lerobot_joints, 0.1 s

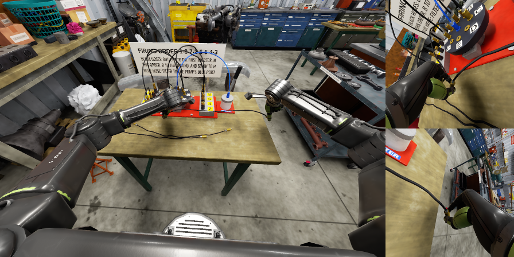R joints 75 46 -76 82 42 -86 51, 592 -359 110, -17 -27 -95, 93 -37 -6, 2, tips 14 35 124, 16 58 126, 7 45 63, -10 43 56, -22 42 51. L joints 69 24 -75 79 26 -94 70, 610 191 77, -4 27 -96, -91 -42 -8, 1, tips 14 -36 124, 16 -60 126, 7 -45 63, -10 -43 56, -22 -42 51. Torso joints 455. Base. Head 3 49. Camera 103 3 571, 65 4 -76, 6 -100 0
{"right_j1.pos": 74.5, "right_j2.pos": 45.6, "right_j3.pos": -75.9, "right_j4.pos": 82.2, "right_j5.pos": 41.5, "right_j6.pos": -85.8, "right_j7.pos": 51.5, "right_grip.pos": 2, "right_thumb_x.pos": 14.1, "right_thumb_y.pos": 34.6, "right_thumb_z.pos": 124.1, "right_index_x.pos": 15.7, "right_index_y.pos": 58.2, "right_index_z.pos": 125.5, "right_middle_x.pos": 6.7, "right_middle_y.pos": 44.7, "right_middle_z.pos": 62.9, "right_ring_x.pos": -9.8, "right_ring_y.pos": 42.7, "right_ring_z.pos": 55.7, "right_little_x.pos": -21.9, "right_little_y.pos": 41.9, "right_little_z.pos": 51.0, "left_j1.pos": 68.7, "left_j2.pos": 23.9, "left_j3.pos": -75.3, "left_j4.pos": 79.4, "left_j5.pos": 25.7, "left_j6.pos": -94.5, "left_j7.pos": 70.3, "left_grip.pos": 1, "left_thumb_x.pos": 14.1, "left_thumb_y.pos": -36.1, "left_thumb_z.pos": 124.3, "left_index_x.pos": 15.5, "left_index_y.pos": -59.5, "left_index_z.pos": 125.9, "left_middle_x.pos": 6.7, "left_middle_y.pos": -44.8, "left_middle_z.pos": 62.9, "left_ring_x.pos": -10.4, "left_ring_y.pos": -43.1, "left_ring_z.pos": 55.6, "left_little_x.pos": -22.1, "left_little_y.pos": -42.0, "left_little_z.pos": 50.7, "t1.pos": 455.3, "forward.pos": 0.0, "left.pos": 0.0, "turn_left.pos": 0.0, "pan.pos": 3.2, "tilt.pos": 49.3}

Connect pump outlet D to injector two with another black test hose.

{"right_j1.pos": 74.6, "right_j2.pos": 48.1, "right_j3.pos": -71.2, "right_j4.pos": 82.6, "right_j5.pos": 47.6, "right_j6.pos": -83.5, "right_j7.pos": 51.8, "right_grip.pos": 0, "right_thumb_x.pos": 15.8, "right_thumb_y.pos": 47.6, "right_thumb_z.pos": 119.9, "right_index_x.pos": 17.8, "right_index_y.pos": 44.0, "right_index_z.pos": 120.4, "right_middle_x.pos": 6.7, "right_middle_y.pos": 44.7, "right_middle_z.pos": 62.7, "right_ring_x.pos": -9.8, "right_ring_y.pos": 42.6, "right_ring_z.pos": 55.7, "right_little_x.pos": -21.5, "right_little_y.pos": 41.9, "right_little_z.pos": 51.0, "left_j1.pos": 68.8, "left_j2.pos": 26.2, "left_j3.pos": -72.3, "left_j4.pos": 82.5, "left_j5.pos": 28.4, "left_j6.pos": -92.8, "left_j7.pos": 76.4, "left_grip.pos": 0, "left_thumb_x.pos": 16.0, "left_thumb_y.pos": -50.7, "left_thumb_z.pos": 119.3, "left_index_x.pos": 17.6, "left_index_y.pos": -44.1, "left_index_z.pos": 120.6, "left_middle_x.pos": 6.7, "left_middle_y.pos": -44.8, "left_middle_z.pos": 62.8, "left_ring_x.pos": -10.6, "left_ring_y.pos": -43.5, "left_ring_z.pos": 55.3, "left_little_x.pos": -21.6, "left_little_y.pos": -42.0, "left_little_z.pos": 50.7, "t1.pos": 454.4, "forward.pos": 0.0, "left.pos": 0.0, "turn_left.pos": 0.0, "pan.pos": 3.0, "tilt.pos": 49.3}
